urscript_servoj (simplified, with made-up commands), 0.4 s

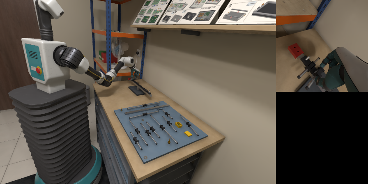R joints 49 1 73 -7 -83 12, 668 -254 99, 0 0 -100, 97 -24 0, 16, tips 14 25 125, 15 67 125, 7 45 63, -10 43 55, -22 42 51. Torso joints 329. Base. Camera -477 -846 542, 82 38 -42, 46 -89 9
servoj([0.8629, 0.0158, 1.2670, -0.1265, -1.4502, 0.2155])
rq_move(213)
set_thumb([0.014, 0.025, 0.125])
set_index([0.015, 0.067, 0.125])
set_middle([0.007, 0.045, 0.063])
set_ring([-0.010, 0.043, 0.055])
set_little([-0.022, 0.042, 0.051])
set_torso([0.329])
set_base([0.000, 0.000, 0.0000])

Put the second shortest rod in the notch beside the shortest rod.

servoj([0.8500, 0.0150, 1.2525, -0.1277, -1.4231, 0.2214])
rq_move(253)
set_thumb([0.015, 0.038, 0.122])
set_index([0.016, 0.055, 0.122])
set_middle([0.007, 0.044, 0.063])
set_ring([-0.010, 0.044, 0.055])
set_base([0.000, 0.000, 0.0002])
